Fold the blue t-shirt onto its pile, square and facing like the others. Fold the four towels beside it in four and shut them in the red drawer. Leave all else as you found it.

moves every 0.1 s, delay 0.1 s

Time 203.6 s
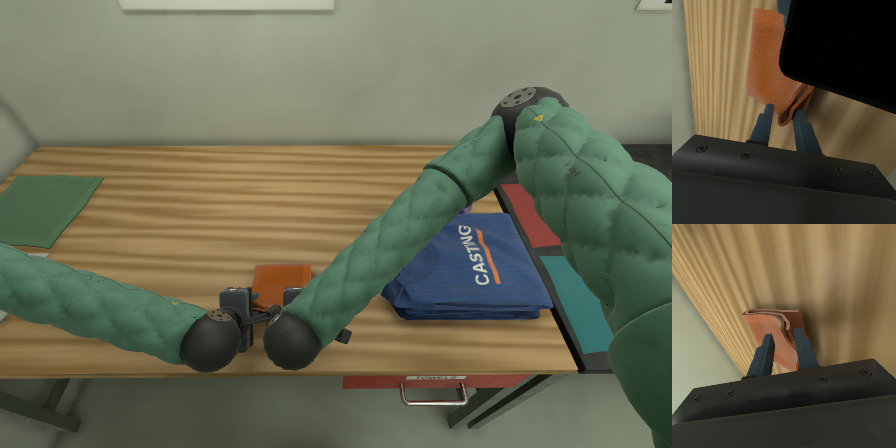C548 R479661332493578562498562422028e577571363 L454663334506574567503567426029e335580312 E500548

R501494496
hold
hold
hold
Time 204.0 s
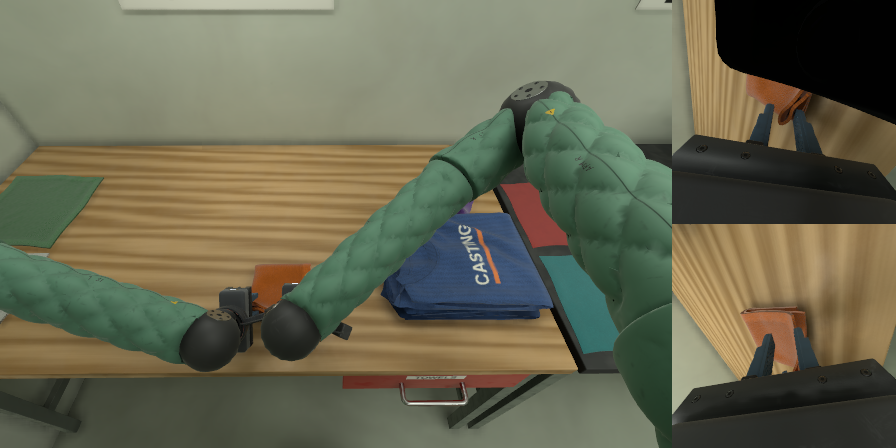C548 R479659331493581558498558419028e579569363 L454663334506574567503567425029e334580312 E500548

R503497499496500500500 L493500499
R506494499492500500500 L485501499
R509490500488499500500 L477501500499500500500
R512486500485499500500 L473499501497501500500e471488460
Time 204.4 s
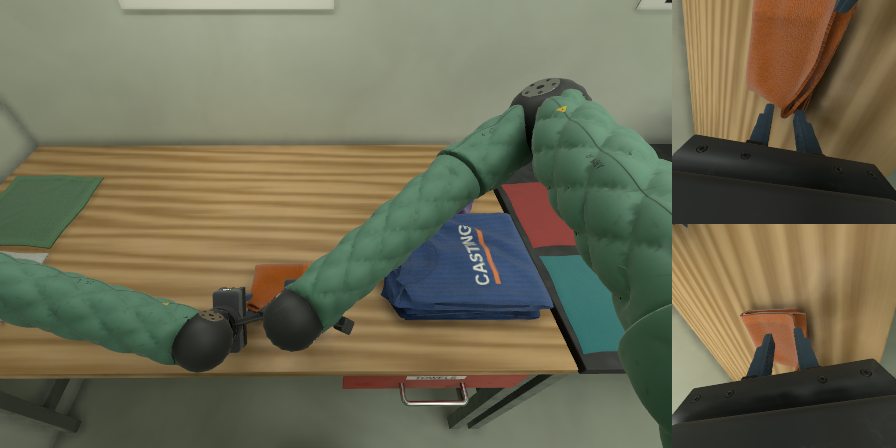C548 R480658331493585552499552415028e583568363 L450664334506574567503566425029e332579309 E500548

R517481505483499500500 L471496506492501500500e470480459
R521478510483500500500 L472493510487500500500
R524476516485500500500 L480488515484500500500
R525476521487500500500e544470486 L488485518482500500500
